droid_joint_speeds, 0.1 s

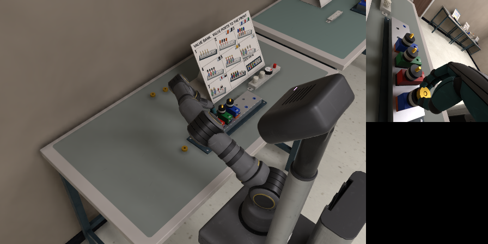R joints -18 55 -53 73 6 81 109, 482 -197 119, 0 -1 -100, -70 -71 0, 16, tips 7 26 103, 20 52 104, 6 57 105. Torso joints 585. Base. Camera -187 634 1173, 48 -51 -71, -72 -69 0

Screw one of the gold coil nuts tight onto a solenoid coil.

[0.20, 0.14, 0.02, -0.32, 0.19, 0.36, 0.34, 0.99, 0.000, 0.000, 0.000, 0.000, 0.000, 0.000, 0.000, 0.000, 0.000, 0.000, 0.000, 0.000, 0.00]
